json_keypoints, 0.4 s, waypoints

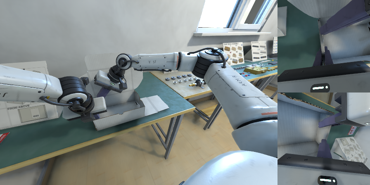R 571 -57 84, 28 56 -78, 5 80 60, 0. L 514 -32 31, 45 -10 -89, -20 -98 1, 9. Base. Head -32 33. Camera 140 -47 385, 71 -44 -54, -53 -85 0
{"right": {"points": [536.6, -124.9, 177.5, 570.0, -65.1, 78.5, 571.0, -49.2, 90.5]}, "left": {"points": [459.5, -20.1, 137.5, 510.9, -46.3, 31.3, 516.8, -17.7, 31.1]}, "base": [0.0, 0.0, 0.000], "head": [-0.554, 0.581]}

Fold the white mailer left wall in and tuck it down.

{"right": {"points": [539.0, -120.7, 145.0, 568.6, -67.2, 41.3, 570.2, -50.6, 52.2]}, "left": {"points": [461.4, -23.5, 128.2, 512.0, -46.5, 21.2, 517.0, -22.9, 21.2]}, "base": [0.2, 0.1, 0.000]}
